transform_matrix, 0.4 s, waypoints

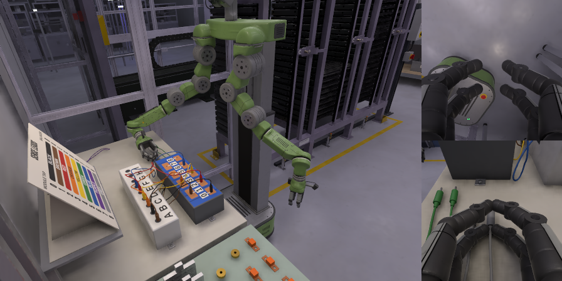R 522 -83 851, -6 90 -43, 100 7 0, 0, tips 19 -4 147, 18 7 148, -18 6 147, -18 -11 148. L 4 489 670, 0 1 -100, 89 47 0, 24, tips 18 20 146, 18 -20 147, -18 -20 147, -18 20 147. Base. Camera 840 1090 1586, -45 -75 -49, -84 54 -6
right matrix: -0.025 0.998 -0.061 0.522 0.427 0.065 0.902 -0.083 0.904 -0.004 -0.428 0.851; gripper: 0.000; thumb: 0.019 -0.004 0.147; index: 0.018 0.007 0.148; middle: -0.018 0.006 0.147; ring: -0.018 -0.011 0.148
left matrix: -0.465 0.885 -0.001 0.004 0.885 0.465 0.007 0.489 0.007 0.002 -1.000 0.670; gripper: 0.024; thumb: 0.018 0.020 0.146; index: 0.018 -0.020 0.147; middle: -0.018 -0.020 0.147; ring: -0.018 0.020 0.147
base: 0.000 0.000 0.000

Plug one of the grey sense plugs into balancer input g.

right matrix: -0.206 0.957 -0.205 0.541 0.681 0.291 0.672 -0.061 0.702 -0.001 -0.712 0.914; thumb: 0.019 0.007 0.142; index: 0.018 -0.011 0.140; middle: -0.018 -0.009 0.139; ring: -0.018 0.006 0.140
left matrix: -0.465 0.885 -0.001 0.004 0.885 0.465 0.007 0.490 0.007 0.003 -1.000 0.669; gripper: 0.023; ring: -0.018 0.019 0.147
